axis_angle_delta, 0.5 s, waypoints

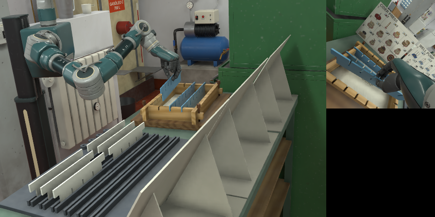R 586 -135 147, 5 -1 -100, 98 -19 5, 0, tips 15 39 124, 24 53 125, 6 53 125, -10 43 56, -22 42 51. Base. Camera 719 -1637 551, -11 94 -34, 99 9 -7

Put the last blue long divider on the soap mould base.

position: 0.2 0.0 -2.4; rotation: 0.01 0.03 1.00 4.0; thumb: 0.2 1.3 -0.4; index: -0.1 -0.6 -0.3; middle: -0.1 -0.7 -0.4; ring: 0.0 -0.1 0.0; little: 0.0 0.0 0.0
base: 0.0 0.0 0.0
